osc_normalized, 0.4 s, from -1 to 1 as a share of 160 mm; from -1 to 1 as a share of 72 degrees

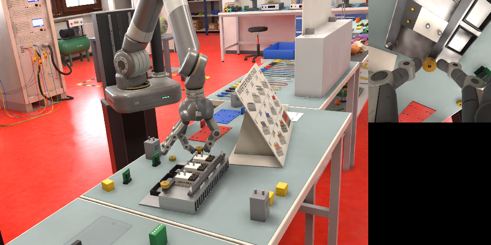R 530 59 81, 0 0 -100, -40 -91 0, 26, tips 0 -26 175, 30 117 164, 0 23 178, -30 115 165. Base. Camera 1642 -448 606, -87 36 -34, 41 91 -8

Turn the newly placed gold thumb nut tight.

[0.001, 0.000, -0.002, 0.003, 0.000, -0.126, 0.91, 0.000, 0.046, -0.015, 0.000, -0.035, 0.031, 0.000, -0.072, -0.027, 0.000, -0.028, 0.023, 0.000, 0.000, 0.000]
